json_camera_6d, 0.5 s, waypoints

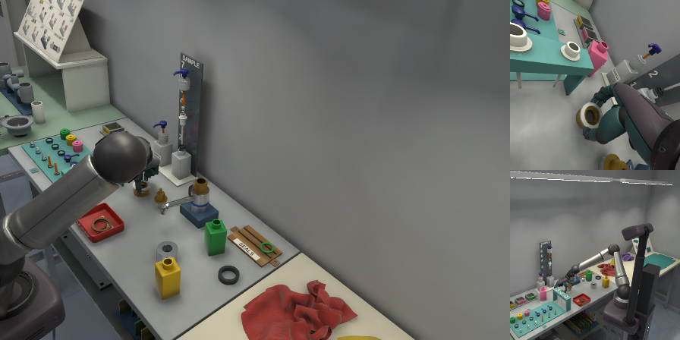R -374 46 1329, -13 81 57, -3 -57 82, 51, tips 15 13 124, 24 79 126, 6 79 125, -10 40 61, -21 39 56. Base. Camera 857, 13 -82 -55
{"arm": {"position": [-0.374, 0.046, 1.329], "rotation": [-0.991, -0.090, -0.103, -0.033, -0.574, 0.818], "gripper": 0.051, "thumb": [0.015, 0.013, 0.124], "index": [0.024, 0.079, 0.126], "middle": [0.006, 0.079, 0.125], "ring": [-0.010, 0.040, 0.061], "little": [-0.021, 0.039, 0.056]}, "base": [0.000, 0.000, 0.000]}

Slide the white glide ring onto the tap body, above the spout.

{"arm": {"position": [-0.337, 0.004, 1.285], "rotation": [-0.990, -0.137, -0.033, 0.051, -0.563, 0.825], "gripper": 0.036, "thumb": [0.016, 0.025, 0.123], "index": [0.023, 0.073, 0.125], "middle": [0.006, 0.072, 0.124], "ring": [-0.010, 0.041, 0.057], "little": [-0.021, 0.039, 0.053]}, "base": [0.000, 0.000, 0.000]}
